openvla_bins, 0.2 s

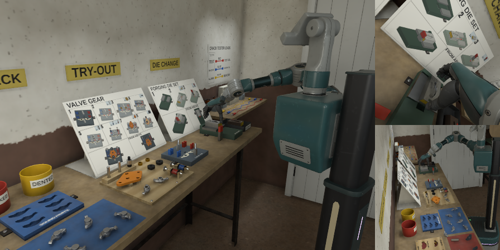R 139 -36 1435, -1 87 50, -84 -28 47, 81, tips 15 -3 125, 21 93 126, 4 93 125, -13 94 122, -28 96 107. Base. Camera 1317, 0 -96 -29

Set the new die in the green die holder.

133 123 109 118 129 129 192 128 127 128 128 123 128 128 123 128 128 123 128 128 123 129 128 128 128
